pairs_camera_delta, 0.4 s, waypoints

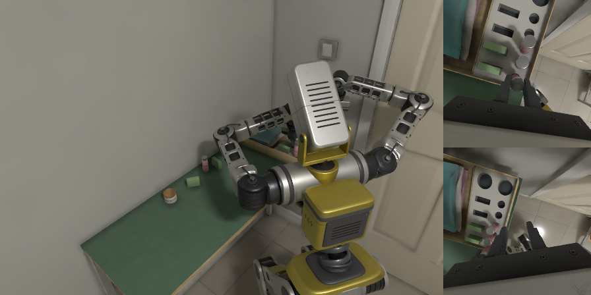R 485 -119 1385, 9 72 69, 98 7 -20, 40. L 335 -15 1384, 26 62 74, 80 30 -52, 25. Base. Camera 886, -6 -83 -56

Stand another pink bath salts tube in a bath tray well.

L: position x=+1 y=+7 z=+5 grip=-6 | base forward=+0 left=+0 turn_left=+0.0
